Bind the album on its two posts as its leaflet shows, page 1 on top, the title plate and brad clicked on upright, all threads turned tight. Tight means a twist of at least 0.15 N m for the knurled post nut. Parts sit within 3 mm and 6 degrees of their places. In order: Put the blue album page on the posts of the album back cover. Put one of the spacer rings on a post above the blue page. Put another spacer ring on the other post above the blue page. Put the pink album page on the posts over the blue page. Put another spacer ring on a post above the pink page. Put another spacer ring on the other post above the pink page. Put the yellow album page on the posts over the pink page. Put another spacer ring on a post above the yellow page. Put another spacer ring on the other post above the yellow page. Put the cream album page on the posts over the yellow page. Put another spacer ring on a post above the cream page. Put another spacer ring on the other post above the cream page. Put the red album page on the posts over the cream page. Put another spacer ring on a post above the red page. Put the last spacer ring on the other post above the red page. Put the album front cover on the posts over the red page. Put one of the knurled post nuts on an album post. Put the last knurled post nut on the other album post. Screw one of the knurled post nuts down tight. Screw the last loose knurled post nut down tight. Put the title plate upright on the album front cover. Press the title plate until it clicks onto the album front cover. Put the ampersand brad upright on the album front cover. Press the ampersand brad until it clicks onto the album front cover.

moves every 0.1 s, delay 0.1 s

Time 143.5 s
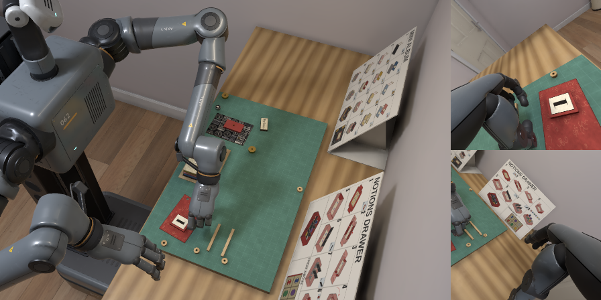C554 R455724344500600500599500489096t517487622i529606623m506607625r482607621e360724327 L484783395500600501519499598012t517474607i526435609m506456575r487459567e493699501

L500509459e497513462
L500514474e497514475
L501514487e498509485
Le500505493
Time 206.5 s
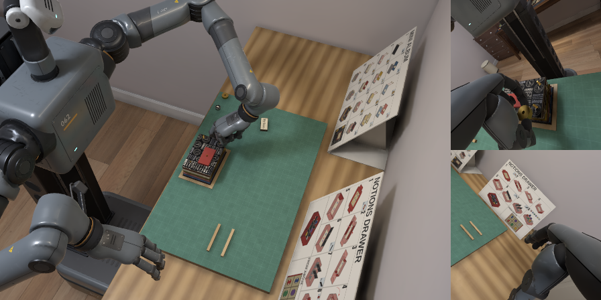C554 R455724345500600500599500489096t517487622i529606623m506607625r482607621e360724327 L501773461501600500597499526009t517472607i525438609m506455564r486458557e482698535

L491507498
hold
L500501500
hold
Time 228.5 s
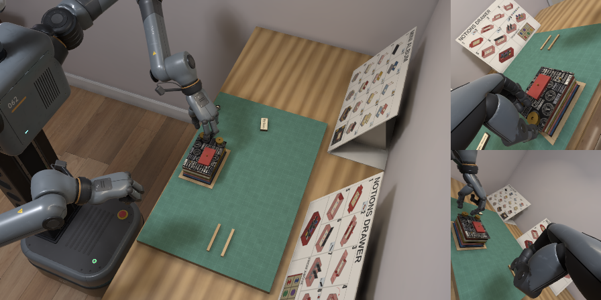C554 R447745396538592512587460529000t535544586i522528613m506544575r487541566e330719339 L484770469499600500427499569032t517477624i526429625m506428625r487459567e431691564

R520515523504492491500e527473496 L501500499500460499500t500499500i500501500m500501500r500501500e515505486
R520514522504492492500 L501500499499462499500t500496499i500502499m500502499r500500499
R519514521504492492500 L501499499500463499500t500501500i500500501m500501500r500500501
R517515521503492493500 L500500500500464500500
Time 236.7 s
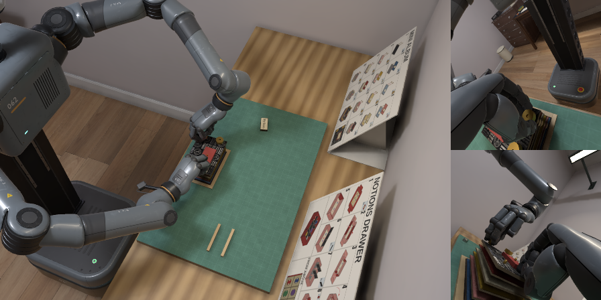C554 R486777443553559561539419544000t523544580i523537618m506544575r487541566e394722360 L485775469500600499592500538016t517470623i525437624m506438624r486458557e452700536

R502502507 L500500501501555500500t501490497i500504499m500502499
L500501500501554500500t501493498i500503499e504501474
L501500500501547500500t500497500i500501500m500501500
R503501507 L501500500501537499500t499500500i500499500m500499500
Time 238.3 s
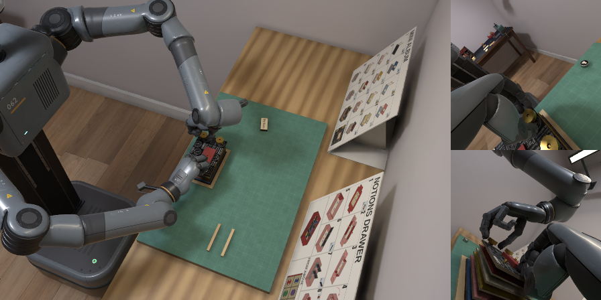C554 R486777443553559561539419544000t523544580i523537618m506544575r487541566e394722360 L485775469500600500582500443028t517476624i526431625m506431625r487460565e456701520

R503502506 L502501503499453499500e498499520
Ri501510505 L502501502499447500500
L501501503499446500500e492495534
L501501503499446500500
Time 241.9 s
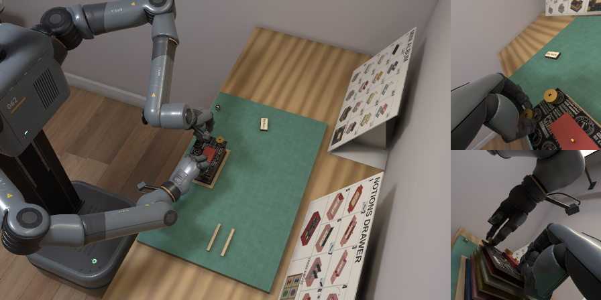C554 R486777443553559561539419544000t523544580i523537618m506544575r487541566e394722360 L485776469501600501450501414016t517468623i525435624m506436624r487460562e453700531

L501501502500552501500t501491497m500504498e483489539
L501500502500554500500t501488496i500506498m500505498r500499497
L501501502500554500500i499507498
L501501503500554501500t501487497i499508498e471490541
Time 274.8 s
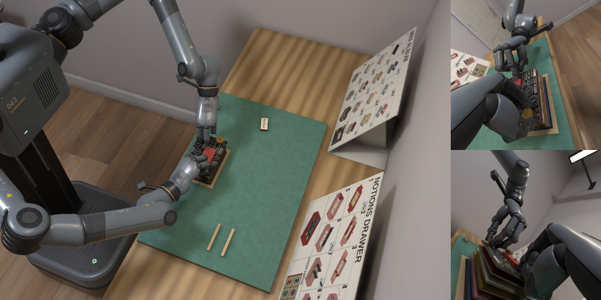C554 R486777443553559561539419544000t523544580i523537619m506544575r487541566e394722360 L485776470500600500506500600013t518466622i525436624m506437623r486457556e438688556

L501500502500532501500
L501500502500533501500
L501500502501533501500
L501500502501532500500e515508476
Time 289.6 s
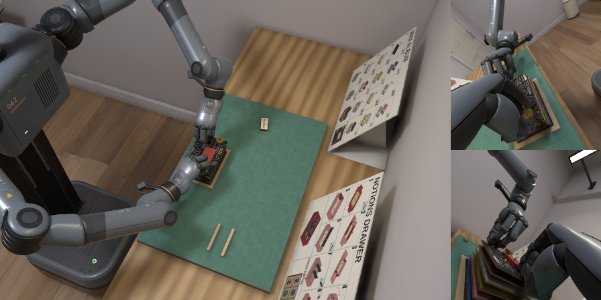C554 R486777443553559561539419544000t523544580i523537618m506544575r487541566e394722360 L485776470500600499531500595013t520467622i525436625m506438623r487459558e442693553

L501500502500500500500i498523491r500499499
Ri501510505
L500500502
hold
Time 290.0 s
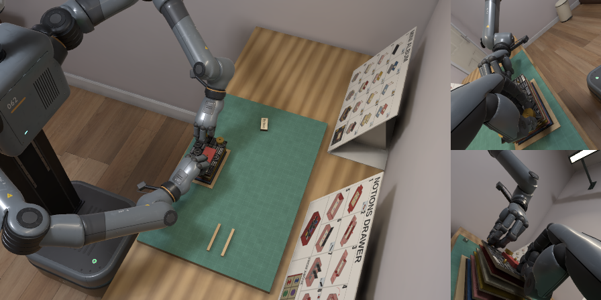C554 R486777443553559561539419544000t523544580i523537619m506544575r487541566e394722360 L485776470500600500535500594013t521467622i525436625m506438623r486457557e443693552

Ri501511505
Lt499466483m500515493
L500500502500503500500
L499500502500507500500
L499500502500509500500
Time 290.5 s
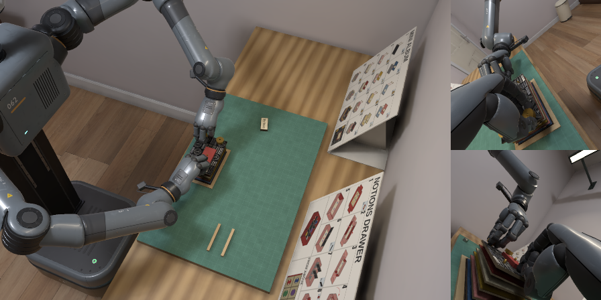C554 R486777443553559561539419544000t523544580i523537618m506544575r487541566e394722360 L485776470500600500536500593013t520467622i525436625m506438623r486457557e443693552

L501500502500499500500
Lt498466483
hold
hold
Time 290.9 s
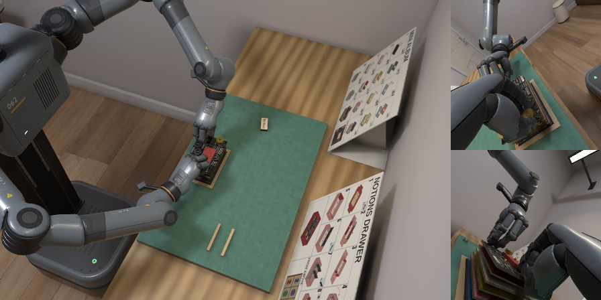C554 R486777443553559561539419544000t523544580i523537618m506544575r487541566e394722360 L485776470500600500537500593013t520467622i525436625m506438624r486457557e443693552

hold
Lt498473488i499519493m500513494
Lt498489496i500507498m500505498
Ri501510505 Lt500501500i500499500m500499500
Lt500501500i500499500m500499500
Lt500501500i500499500m500499500
Lt499502500i500499500m500498500
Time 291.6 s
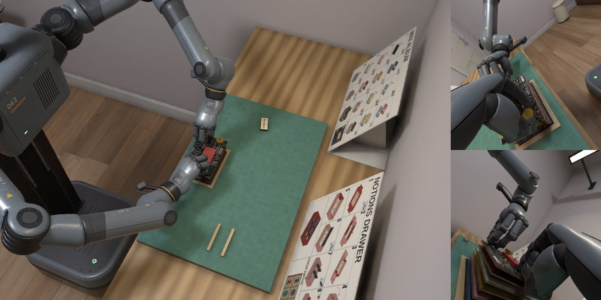C554 R486777443553559561539419544000t523544580i523537618m506544575r487541566e394722360 L485776470501600500537500593017t521469623i525434625m506436624r486457557e443693552

Lt499506500i500496500m500496500r500500501
Lt497507501m500495500r500501505
L501501501t497505501i500498500m500495500r500503506
Lm500498500r500502507
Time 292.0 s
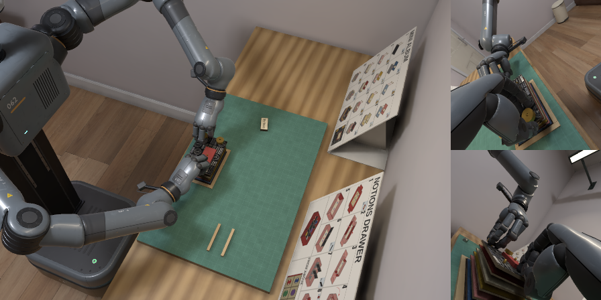C554 R486777443553559561539419544000t523544580i523537618m506544575r487541566e394722360 L485776470501600500537500593028t519475623i526430625m506431624r487458560e443693552

Ri501509505 L501501501500498500500r500501505
L501497501500486500500m500501500
L501493502500472501500i500501500r500500502
L501492502500468500500e484484515
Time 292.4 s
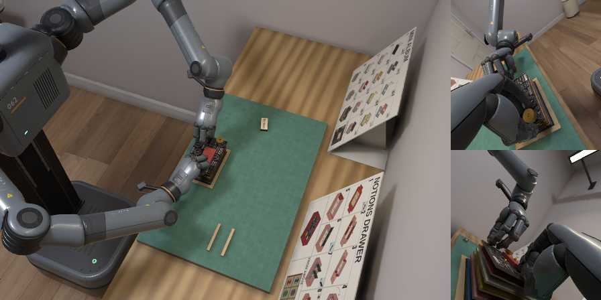C554 R486777443553559561539419544000t523544581i523537619m506544575r487541566e394722360 L485775469500600501523499597030t517476624i526430625m506430624r487460566e442692553

Ri501510505 L501493501499470500500e486482510
Ri501511505 L501493500499471500500e487483508
L501494501500472500500e488487508
Ri501512505 L503496500499472500500e491493507
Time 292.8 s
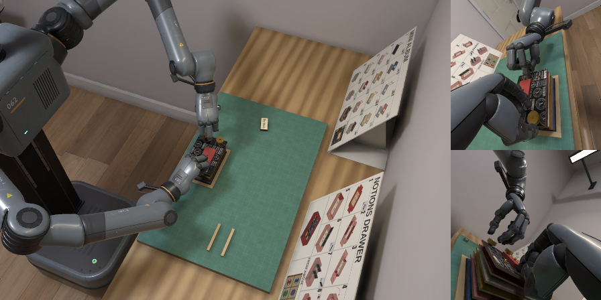C554 R486777443553559561539419545000t523543581i523537619m506544575r487541566e394722360 L485772470500600501482499598029t517476624i526431625m506430624r487460566e435685558

L506498498499472500500e497498502
L507499497500473500500e500503501
L509499497500472500500e503508500
L514500495499465500500e509510495
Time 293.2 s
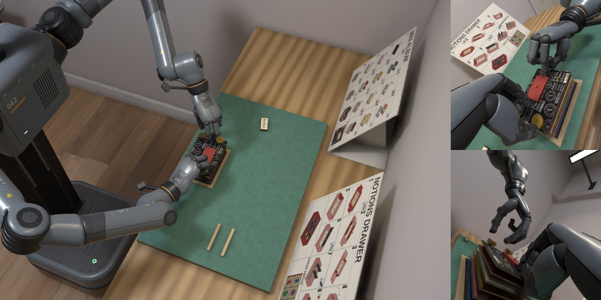C554 R486777443553559561539419544000t523544580i523538618m506544575r487541566e394722360 L487771468499600501439499579029t517476624i526431625m506430624r487460566e433684560

Ri501511505 L521501493499457499500e518509483
Ri501510505 L522501491500452499500e524507473
L520500491500447499500e527505464
Ri501510505 L514501494500444499500e527504457
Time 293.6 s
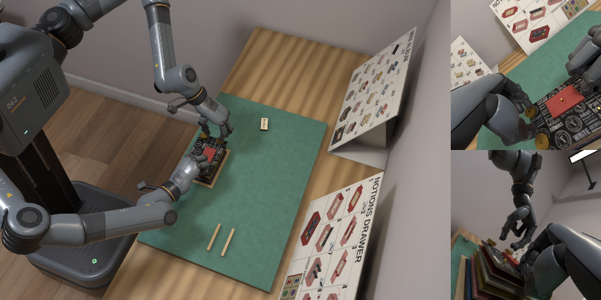C554 R486777443553559561539419544000t523544580i523537618m506544575r487541566e394722360 L495771465499600500403499525029t517476624i526431625m506430624r487460566e440687553

Ri501509505 L507503498500443499500e525505452
L503507500500443500500e522508450
L502510500500443500500e518511451
L501510500501448500500e513513456
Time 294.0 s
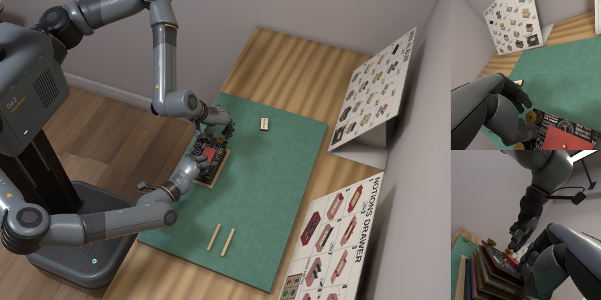C554 R486777443553559561539419544000t523544580i523537619m506544575r487541566e394722360 L497772464500600499418500443029t517476624i526431625m506430624r487460566e451690534

L500508501501456501500e508512466
L500506502500470501500t500495500i499506500m500504501
L500503502500487501500
Ri501510505 L500501501500497500500t500495500m500505500
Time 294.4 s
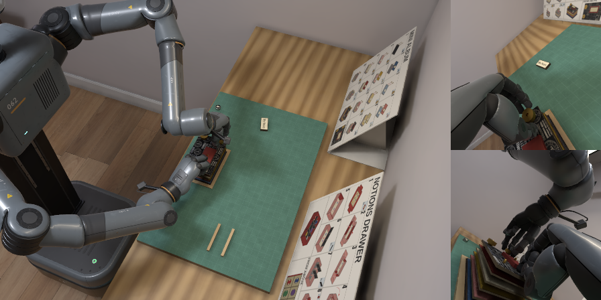C554 R486777443553559561539419544000t523544580i523537619m506544575r487541566e394722360 L497775463500600500461500408025t517474624i525433625m506432625r487460566e455695520

Lt500499499i500503499m500501499
Ri501511505 Lt500495498i500505498m500502498r500500498
Lt500491497i499508497m500503498r500500497
Lt501488497i499509497m500505498
Lr500500497
Lt502489497i499510498m500505499r500500497
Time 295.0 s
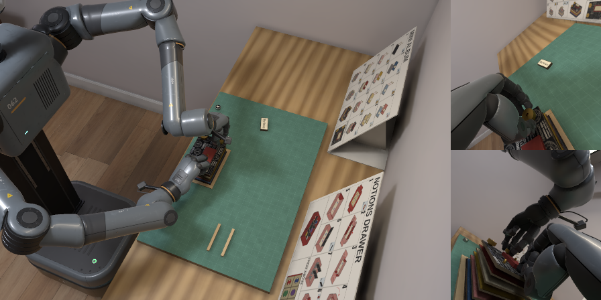C554 R486777443553559561539419545000t523544580i523537618m506544575r487541566e394722360 L497775464500600500462500407017t517469622i525435625m506436623r487460564e455695519

Lr500500497
Li499511497r500500497
L501501501500509501500
L501501501500524501500i499510497r500499497
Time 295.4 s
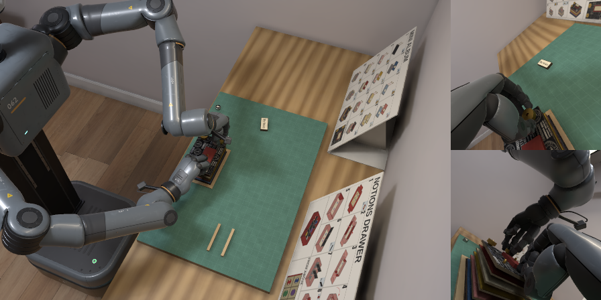C554 R486777443553559561539419544000t523544580i523537618m506544575r487541566e394722360 L497775464500600500462500408016t517468622i525435625m506437624r487460560e455695519

L501500501500538500500
L501501501499548500500e491489534
L501501501499552500500t501490497m500503498r500499499
L501501501499554501500
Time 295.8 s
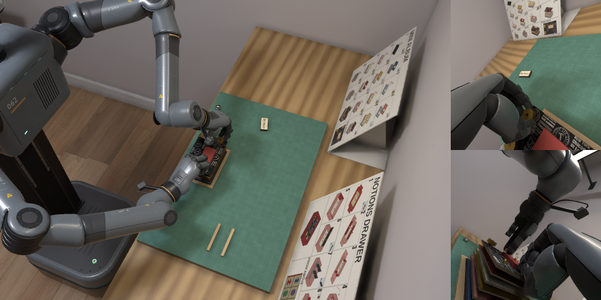C554 R486777443553559561539419545000t523544580i523537618m506544575r487541566e394722360 L497775464500600501420500439016t517469623i525435625m506437624r487459557e453692530

L501501501500554501500e481495542
L501501502500554500500
L500501502499553500500t503488497r500499499e481495530
L500501502499553501500
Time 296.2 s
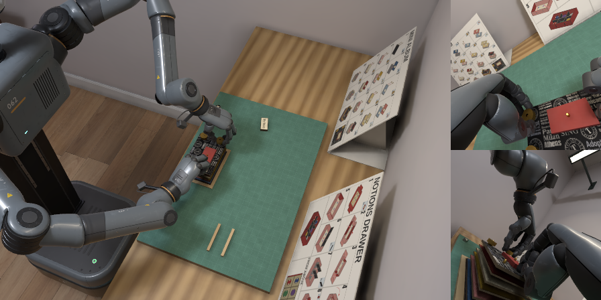C554 R486777443553559561539419545000t523544580i523537618m506544575r487541566e394722360 L497775464500600501401500517016t516469623i525435625m506437623r487458557e445690547

L500501501499546501500e492485505
L500501500499533501500
L500501500499523501500
L501501500500519501500
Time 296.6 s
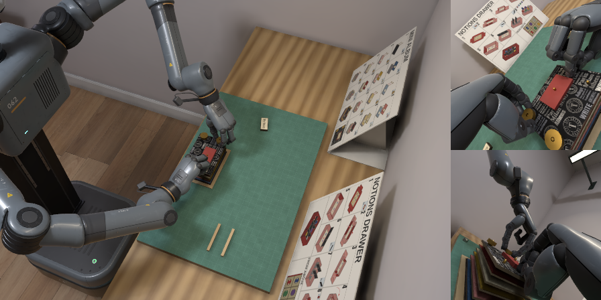C554 R486777443553559561539419544000t523544580i523537618m506544575r487541566e394722360 L497775464500600501434500575016t517468623i525435625m506437623r486457556e441684551

L501501500500519500500e504491488
L501501501500519500500e503504498
Ri501510505 L501501501501522501500e504519505
L500501501501525501500t501491497i499509498m500502500e506528506
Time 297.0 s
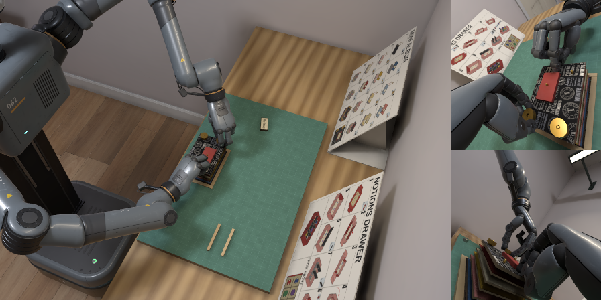C554 R486777443553559561539419544000t523544580i523537618m506544575r487541566e394722360 L498775465501600500459500591016t518469623i525435625m506437623r486457556e442681548

L500501501500527501500t501493498i499507498m500501500
L500502502500529501500
L500502502501538501500
L500502502501548501500
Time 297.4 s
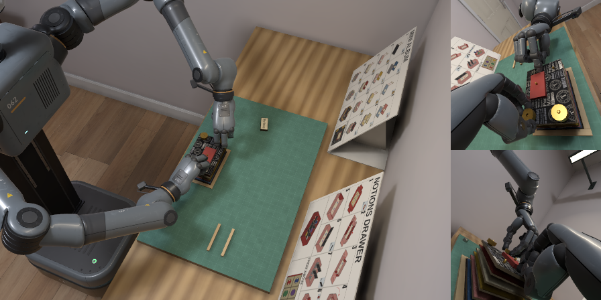C554 R486777443553559561539419544000t523544580i523537618m506544575r487541566e394722360 L498775464500600500498500600017t517469623i525435625m506437624r486457556e445692549

L500502501500554501500t502491498i499508498
L500502501500554501500t502489497i499509498m500503499e519521455
L500502502501555501500t502487496i499509497
Ri501509505 L500502502501555500500e513510447
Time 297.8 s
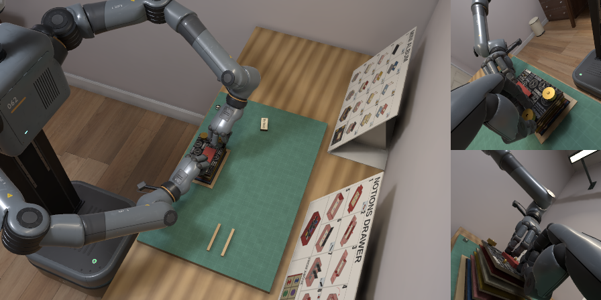C554 R486777443553559561539419544000t523544580i523537618m506544575r487541566e394722360 L498775464500600499568500573017t517470623i525436625m506437623r486457556e453703534

L500502501501555500500t503488497i499508498e507504447
L500501502502555500500t503486496
Ri501510505 L500501502502555499500e500502465
L500501501501553499500t502489497i500506498m500501500
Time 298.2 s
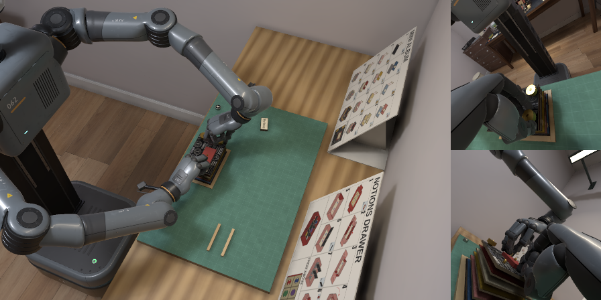C554 R486777443553559561539419544000t523544581i523537619m506544575r487541566e394722360 L498775464499600499600500499016t517471623i525437625m506438623r486457556e456707512

Ri501510505 L501501502501539500500t500496499i500502499m500501500
Ri501511505 L501501502501522500500t499500500i500499500m500499500
L501501502501514499500t499501500i500499500m500498500e500495497
L502501502501512498500t499501500i500498500m500497500
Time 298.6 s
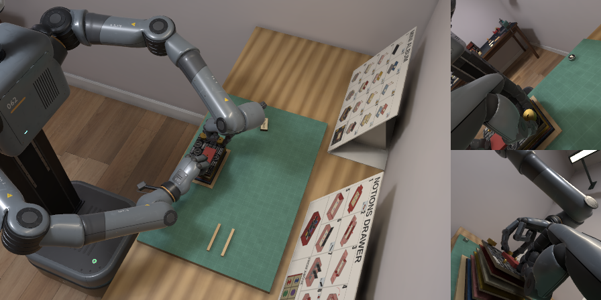C554 R486777443553559561539419545000t523544581i523537619m506544575r487541566e394722360 L498775464498600499583501444018t518472623i525436625m506439623r486457556e456707506

Ri501512505 L502500501501512498500t500501500i500497500m500497500
L502500501500512499500t500502500i500497500m500497500
L502500502500508500500
Li500497500m500497501r500501504
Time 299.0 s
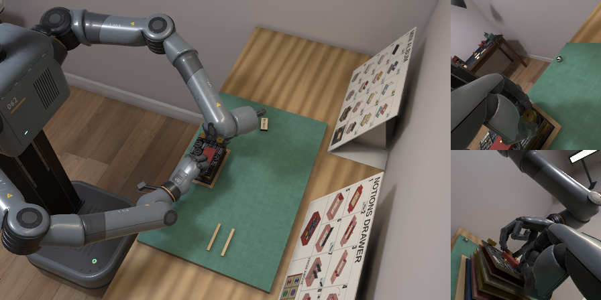C554 R486777443553559561539419544000t523544580i523538618m506544575r487541566e394722360 L498776464500600500571500430023t517474623i525433625m506435623r486457556e456705506

Ri501510505 Li500498500m500497501r500503506
Lr500503507
Ri501509505 L501501501500498500500t499501500r500501506
L501501501500487500500m500499501r500500504
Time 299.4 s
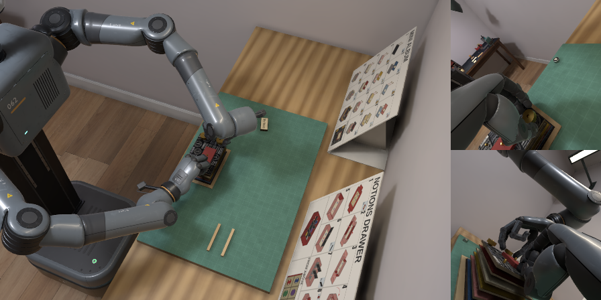C554 R486777443553559561539419544000t523544580i523538618m506544575r487541566e394722360 L498775464500600500570500428027t517475623i526431625m506432624r487459561e456705506

Ri501508505 L502501502500474500500r500500503
L502501503500462500500r500500502e501503505
Ri501508504 L501501503499454500500
Ri501509504 L501501503499450500500e501498524
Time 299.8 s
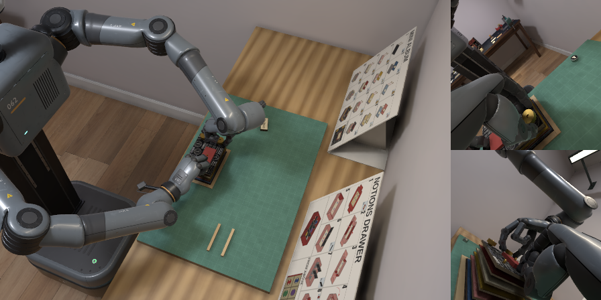C554 R486777443553559561539419544000t523544580i523537619m506544575r487541566e394722360 L498776464500600501591500458028t517476623i526431625m506431625r487460566e456707507

L501501503499449500500
Re503503503 L501501502500450500500e498492540
Ri501510505 L501501502500450500500
L502500502499450499500
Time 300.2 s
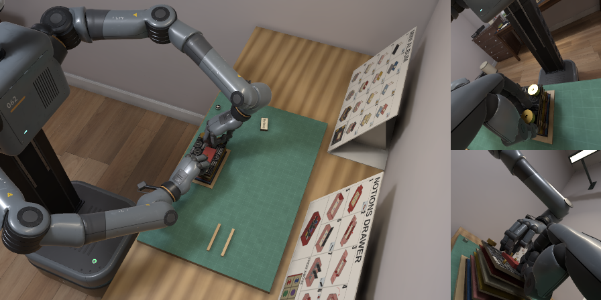C554 R486777443553559561539419544000t523544580i523537618m506544575r487541566e395722360 L498776464500600501595500532028t517476623i526431625m506431625r487460567e456705520

L501500502498449499500e486485550
L500500502498449500500
L500500502499450500500e481479539
L500500502499454499500
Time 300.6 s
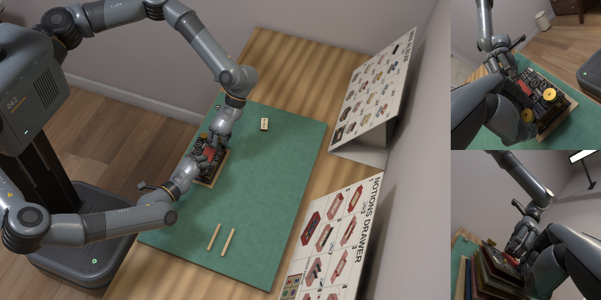C554 R486777443553559561539419544000t523544580i523537618m506544575r487541566e395722360 L498776464500600501546499589028t517476623i526431625m506431625r487460567e450699540

L500500501499458499500e484474520
L500500501499463499500
Ri501509505 L500500500499472499500
L500501500499477499500
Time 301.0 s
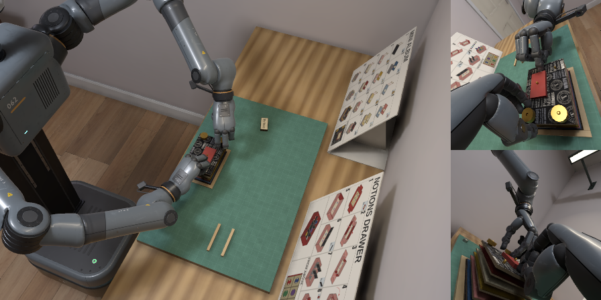C554 R486777443553559561539419544000t523544580i523537618m506544575r487541566e395722360 L498776465500600501482499598028t517476623i526431625m506431625r487460567e443689549

L500501501499479500500
L499500500499479501500e496495504
L499501501500476501500e496513513
Ri501510505 L500503501500472500500e496525518
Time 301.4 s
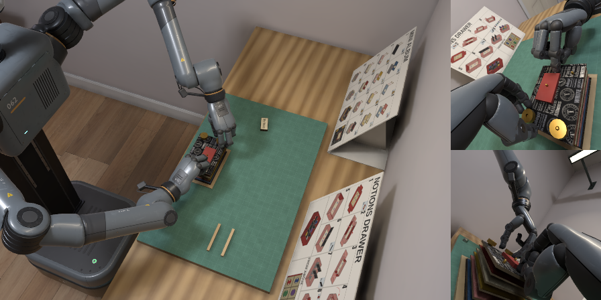C554 R486777443553559561539419544000t523544580i523537618m506544575r487541566e395722360 L497776464500600501454499589028t517476623i526431625m506431625r487460567e441683550

L502501501499470499500
L502500501499466499500
L502500500500458499500
L502500499500451499500
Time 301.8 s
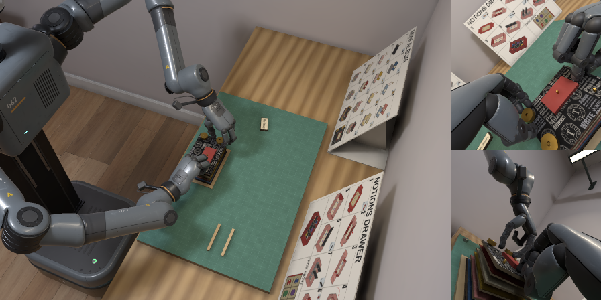C554 R486777443553559561539419544000t523544580i523537618m506544575r487541566e395722360 L497776464500600500417499556028t517476623i526431625m506431625r487460567e441692554

Ri501511505 L502500499499449500500
L501501499499450500500e520505464
L501502500500450500500
L502500500501449500500
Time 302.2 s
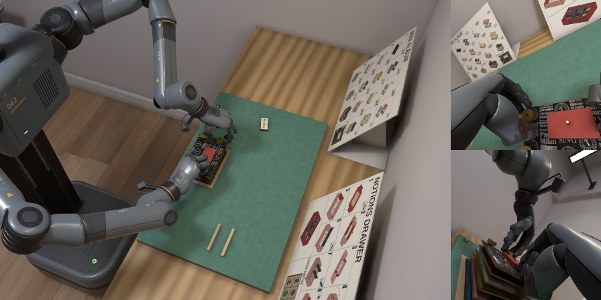C554 R486777443553559561539419544000t523544580i523537618m506544575r487541566e395722360 L497775464500600499400500493028t517476623i526431625m506431625r487460567e448696544

L501501500501449501500e515506455
L500501500501453501500t500495500i500505500m500506500
L501501500500459500500e507504467
L501501501500471500500i500505500
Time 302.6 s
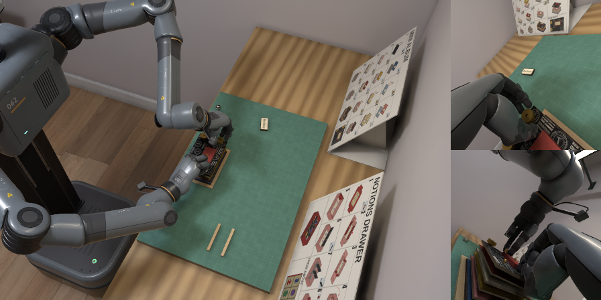C554 R486777443553559561539419544000t523544580i523537618m506544575r487541566e395722360 L498775463500600500439500421026t517475623i525432625m506432625r487460567e455699526

Ri501510505 L500500501500486501500t500499500i500501500m500501499
Lt501496499i500503499m500503498r500500498
Lt501491497i500505498m500505497r500500497
Lt501488497i500506498m500506498
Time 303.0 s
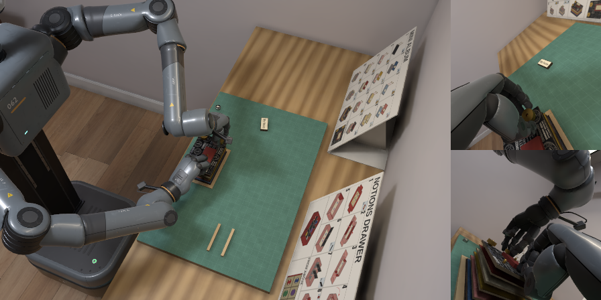C554 R486777443553559561539419544000t523544580i523537618m506544575r487541566e394722360 L498775464500600500463500407019t517471623i525434625m506435625r487460566e456700521

Ri501510505 Lt501489497i499507498m500506498r500500497
Lt501488497i499508498m500507498r500500497
L501500501500507500500i499509498m500508498r500500497
L501500501500522500500r500500497
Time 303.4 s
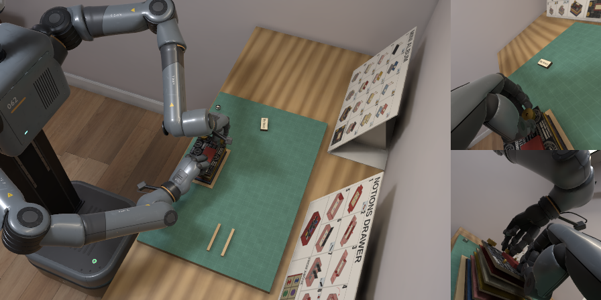C554 R486777443553559561539419544000t523544580i523537618m506544575r487541566e395722360 L498776463500600500462500407017t517469623i525435624m506436624r487460562e456700521

Ri501509505 L501500501500536500500t501491497i499508498m500506498r500500497
L501501501500546500500e491489535
L501501501499552500500t501491498i500506498m500505498r500499498
L501501501499554501500t501492498m500504498
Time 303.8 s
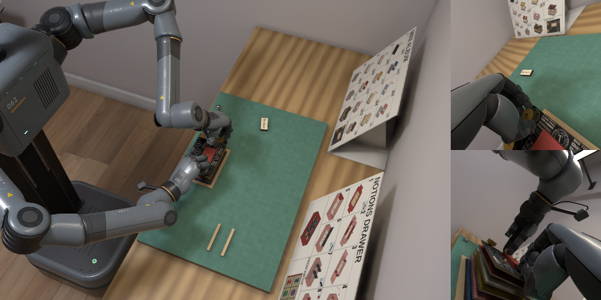C554 R486777443553559561539419544000t523544580i523537618m506544575r487541566e395722360 L498776464500600501423501436016t517469623i525435625m506437624r487460559e453697531

Ri501510505 L501501501500554501500e481492541
L500501501500555500500t501491498r500499499
Ri501511505 L500501502499555500500t501489497
L500501502499554501500i500506499m500505498r500499499e484489520
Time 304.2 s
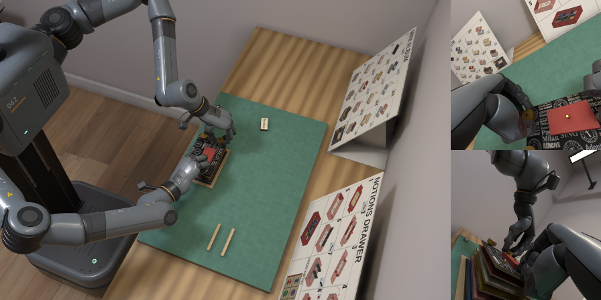C554 R486777443553559561539419545000t523544581i523537618m506544575r487541566e395722360 L497776464500600501401500514017t517470623i525436624m506437624r487459557e445694548

Ri501511505 L500501501499548501500t501489497r500499499
L501501501499536501500i499508498m500506498e497483498
L501500501499527501500
L501500501500523500500t501491497i499507498m500505498
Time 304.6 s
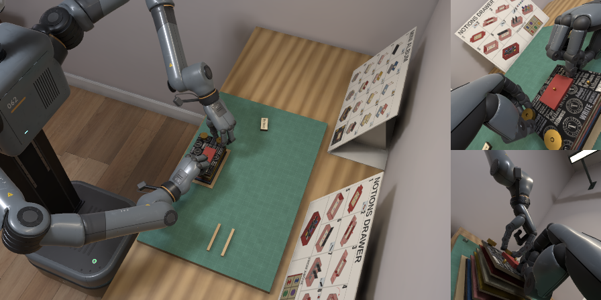C554 R486777443553559561539419544000t523544580i523537618m506544575r487541566e395722360 L497776464500600500434500575016t517469623i525435625m506437624r486457556e441688553

L502500501500523500500t501492498
L502501501501524500500t501492498i500505498m500504498e505506495
L501501501501526500500t501494499i500504499m500503499
L501501502500527501500t500492498i500504499
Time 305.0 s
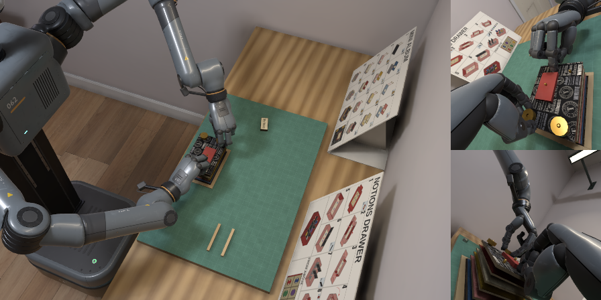C554 R486777443553559561539419544000t523544580i523537618m506544575r487541566e395722360 L498776464500600501464500593016t517470623i525436624m506438624r486457556e442685550

Ri501510505 L500501502500528501500t500490497i500506499m500503499
L500501502500536501500t500492498i500505499
Ri501509505 L501502502500547501500t500493498m500503499e517523475
L501502501500553501500
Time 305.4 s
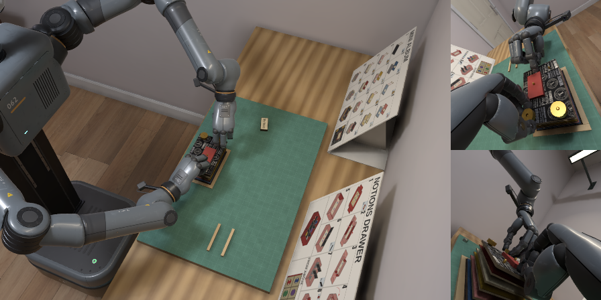C554 R486777443553559561539419544000t523544580i523537618m506544575r487541566e395722360 L498775464500600500510500600017t517469623i525435625m506437624r486457556e446695547

L500502501500554500500t501492498i500506498m500504498
L500501502501555500500t501490497m500504498e516517452
L500501502501555501500t501489497
Ri501510505 L500501501501555501500t501487497i500506499m500505499e508509446
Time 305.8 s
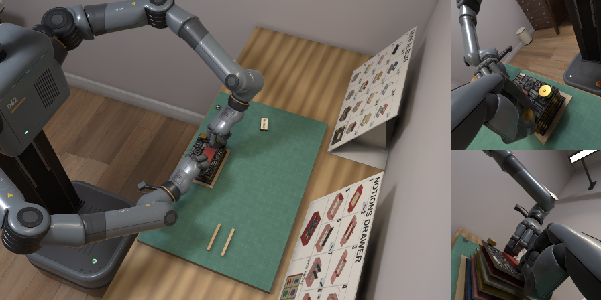C554 R486777443553559561539419544000t523544580i523537618m506544575r487541566e394722360 L498775464501600499579500561017t516470623i525436624m506438624r486457556e454704530

L500501501501555500500t502486496i500507498m500505498
L500501501501555499500
Ri501511505 L501501501501554499500t501488497i500505499m500503499e500498473
L501500501502549499500t500495499i500502500m500501500
